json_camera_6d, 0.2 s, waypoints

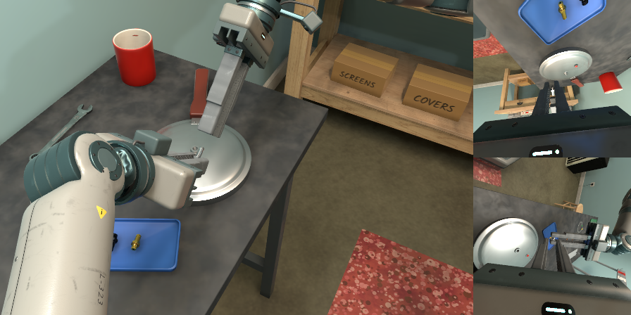R -38 -46 667, -37 93 2, -29 -9 -95, 20. L -64 9 662, 34 -4 94, -88 -37 30, 13. Camera 599, 2 -68 -73
{"right": {"position": [-0.038, -0.046, 0.667], "rotation": [0.882, 0.356, -0.308, -0.294, -0.094, -0.951], "gripper": 0.020}, "left": {"position": [-0.064, 0.009, 0.662], "rotation": [-0.333, 0.930, 0.157, -0.880, -0.366, 0.302], "gripper": 0.013}}

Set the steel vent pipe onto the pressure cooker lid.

{"right": {"position": [-0.038, -0.047, 0.667], "rotation": [0.881, 0.356, -0.312, -0.303, -0.081, -0.950], "gripper": 0.020}, "left": {"position": [-0.064, 0.010, 0.662], "rotation": [-0.332, 0.931, 0.155, -0.881, -0.364, 0.301], "gripper": 0.000}}
